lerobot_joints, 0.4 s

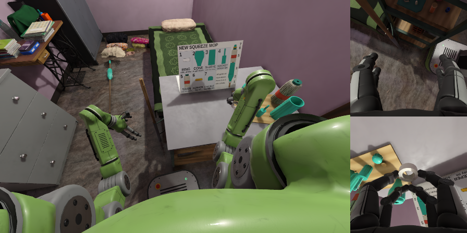R joints 36 -6 41 109 104 165 16, 424 -451 927, 33 -26 -91, 61 79 -1, 35, tips 18 -26 146, 18 25 146, -18 6 145, -18 -5 145. L joints 11 -11 37 92 148 146 140, 469 165 799, 14 -39 -91, -95 -32 -1, 126, tips 18 74 147, 18 -74 147, -18 -74 147, -18 74 147. Torso joints 631. Base. Camera 99 -16 1462, 50 -12 -86, -23 -97 0
{"right_j1.pos": 35.8, "right_j2.pos": -5.8, "right_j3.pos": 40.5, "right_j4.pos": 108.5, "right_j5.pos": 103.7, "right_j6.pos": 164.8, "right_j7.pos": 15.9, "right_grip.pos": 28, "right_thumb_x.pos": 18.4, "right_thumb_y.pos": -26.1, "right_thumb_z.pos": 146.3, "right_index_x.pos": 18.4, "right_index_y.pos": 25.3, "right_index_z.pos": 146.0, "right_middle_x.pos": -18.4, "right_middle_y.pos": 5.6, "right_middle_z.pos": 145.2, "right_ring_x.pos": -18.4, "right_ring_y.pos": -5.3, "right_ring_z.pos": 145.2, "left_j1.pos": 10.6, "left_j2.pos": -11.1, "left_j3.pos": 37.0, "left_j4.pos": 92.3, "left_j5.pos": 147.6, "left_j6.pos": 146.3, "left_j7.pos": 140.3, "left_grip.pos": 100, "left_thumb_x.pos": 18.4, "left_thumb_y.pos": 74.0, "left_thumb_z.pos": 146.6, "left_index_x.pos": 18.4, "left_index_y.pos": -74.1, "left_index_z.pos": 146.5, "left_middle_x.pos": -18.4, "left_middle_y.pos": -74.1, "left_middle_z.pos": 146.5, "left_ring_x.pos": -18.4, "left_ring_y.pos": 74.1, "left_ring_z.pos": 146.5, "t1.pos": 630.9, "forward.pos": 0.0, "left.pos": 0.0, "turn_left.pos": 0.0}

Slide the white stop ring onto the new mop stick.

{"right_j1.pos": 17.4, "right_j2.pos": -15.4, "right_j3.pos": 60.8, "right_j4.pos": 97.2, "right_j5.pos": 100.8, "right_j6.pos": 163.4, "right_j7.pos": 23.6, "right_grip.pos": 16, "right_thumb_x.pos": 18.4, "right_thumb_y.pos": -14.3, "right_thumb_z.pos": 142.8, "right_index_x.pos": 18.4, "right_index_y.pos": 9.0, "right_index_z.pos": 141.0, "right_middle_x.pos": -18.4, "right_middle_y.pos": -8.1, "right_middle_z.pos": 137.8, "right_ring_x.pos": -18.4, "right_ring_y.pos": 8.3, "right_ring_z.pos": 137.8, "left_j1.pos": 10.7, "left_j2.pos": -9.3, "left_j3.pos": 33.1, "left_j4.pos": 94.5, "left_j5.pos": 147.4, "left_j6.pos": 146.5, "left_j7.pos": 140.1, "left_grip.pos": 100, "left_thumb_x.pos": 18.4, "left_thumb_y.pos": 74.0, "left_thumb_z.pos": 146.6, "left_index_x.pos": 18.4, "left_index_y.pos": -74.1, "left_index_z.pos": 146.5, "left_middle_x.pos": -18.4, "left_middle_y.pos": -74.1, "left_middle_z.pos": 146.5, "left_ring_x.pos": -18.4, "left_ring_y.pos": 74.1, "left_ring_z.pos": 146.5, "t1.pos": 634.9, "forward.pos": 0.0, "left.pos": 0.1, "turn_left.pos": 0.0}
